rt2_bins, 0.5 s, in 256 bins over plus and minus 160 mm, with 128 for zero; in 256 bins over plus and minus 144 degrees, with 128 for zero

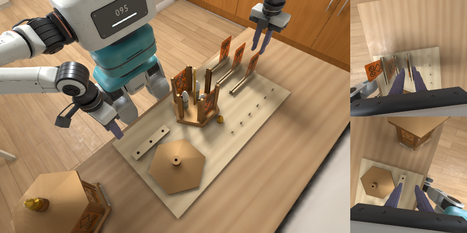R 372 -260 213, 0 0 -100, -98 -18 0, 44. L 462 409 195, 0 0 -100, 100 5 0, 26. Base. Camera 763 -265 781, -43 29 -85, 66 75 -8

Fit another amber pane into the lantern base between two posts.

0 128 128 128 128 128 128 168 128 128 93 128 128 128 203 128 128 128
